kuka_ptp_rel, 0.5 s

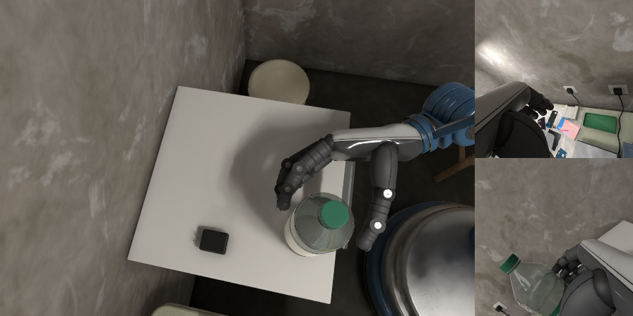R joints -36 3 35 135 55 -26 52, 484 -460 1015, 86 48 -18, 49 -87 -1, 110, tips 21 1 177, 30 133 178, 6 131 178, -18 132 173, -39 133 152. L joints 64 -12 -35 80 7 -108 39, 821 -148 1217, 0 0 -100, -100 0 0, 136, tips 21 15 175, 30 -148 177, 6 -149 178, -18 -150 173, -40 -147 146. Torso joints 460. Camera 616 -457 1531, -14 -29 -95, -83 55 -5

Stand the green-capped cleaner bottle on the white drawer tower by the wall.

R: PTP_REL {A1 0.71, A2 0.44, A3 -1.15, A4 -0.15, A5 -2.82, A6 0.19, A7 2.24}
R: GRIP(102.4)
R: SET_thumb({thumb_x -0.4, thumb_y 2.1, thumb_z 0.1})
R: SET_index({index_x -0.1, index_y -2.4, index_z 0.6})
R: SET_middle({middle_x 0.0, middle_y -1.5, middle_z 0.0})
R: SET_ring({ring_x 0.0, ring_y -1.1, ring_z 0.0})
R: SET_little({little_x 0.1, little_y -1.5, little_z 0.9})
L: PTP_REL {A1 -0.08, A2 0.02, A3 -0.04, A4 0.06, A5 -0.03, A6 0.03, A7 0.02}
SET_torso({t1 0.9})
